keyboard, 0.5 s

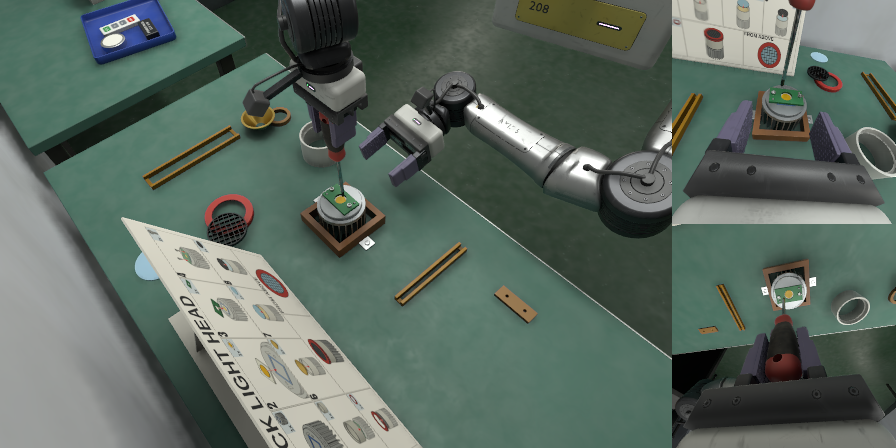R -35 460 489, 2 100 0, -64 1 76, 32. L 38 603 545, -78 27 -56, -58 0 81, 72. Base. Camera 1537, -6 82 57, 100 7 0

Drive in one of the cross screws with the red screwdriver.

R> a2 w1 k1 q45 j1 x32 L> a19 f12 w3 q7 j1 z22
